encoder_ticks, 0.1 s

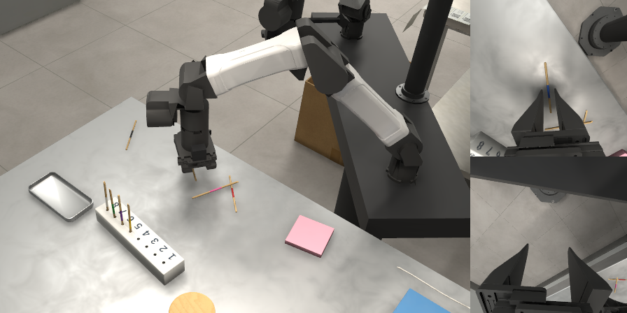R joints 53 32 68 79 92 50, 270 27 106, 4 0 -100, -5 100 0, 75. L joints -1 46 65 68 90 102, 531 263 12, 0 0 -100, -98 -22 0, 22. Camera 499 1192 885, -5 -73 -68, -100 4 4
2652,2407,2825,2945,3092,2620,75,2040,2576,2792,2822,3072,3205,22

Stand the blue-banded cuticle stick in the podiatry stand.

2652,2407,2825,2945,3092,2620,75,2033,2571,2791,2831,3055,3195,21
